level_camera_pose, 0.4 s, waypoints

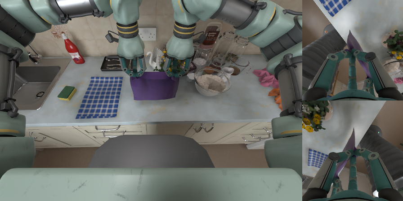R 94 307 347, 0 100 0, -2 0 -100, 1, tips 0 -4 146, 7 8 146, -9 6 143. L -66 307 351, 0 100 0, 2 0 100, 0, tips 0 3 146, 0 -10 144, -10 -7 144. Base. Head 0 55. Camera 1490, 0 82 57, 100 0 0
R524577337500600500498500400001t500500500i500500500m500500500 L484577338500600500502500600000t500500500i500500500m500500500 B500500500 E500500

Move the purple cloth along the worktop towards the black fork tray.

R524577337500600500498500400040t500531475i464476463m530482472 L484577338500600500502500600044t500467473i471526466m534521468 B502546500 E501499
